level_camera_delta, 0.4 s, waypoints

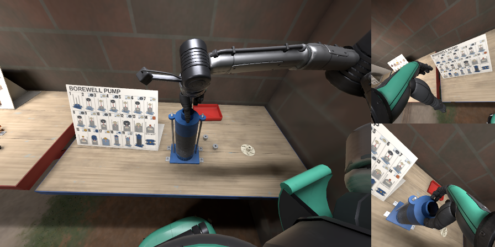R 18 282 328, 6 100 -1, 1 1 100, 58, tips 15 10 125, 24 83 125, 6 83 125, -10 40 66, -22 39 60. L -361 97 185, 0 100 0, 34 0 -94, 96, tips 15 12 123, 21 -106 124, 4 -106 125, -13 -107 122, -28 -104 102. Base. Head -20 40. Camera 1307, 3 72 69, 100 -4 0

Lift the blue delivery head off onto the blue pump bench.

R498500500500499500495t500504500i500496500m500496500l500500500 L499500500500500499500 B500500501 E501499
